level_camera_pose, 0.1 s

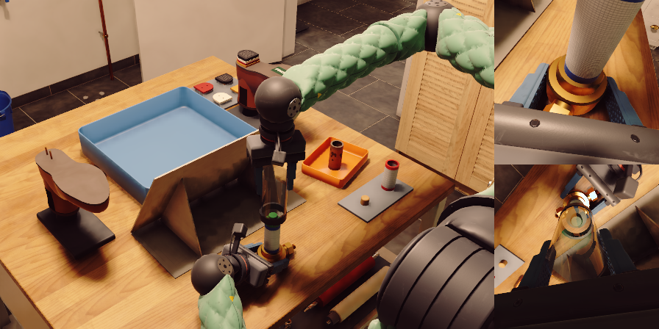R 62 764 941, 0 100 0, -97 0 -24, 56. L 61 972 940, 60 42 68, 75 0 -67, 68. Camera 993, 0 60 80, 100 -1 0
R515691485500600500403500476056 L515743485560542568575500433068

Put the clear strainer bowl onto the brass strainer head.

R515700485500600500403500476046 L515743485560542568575500433058
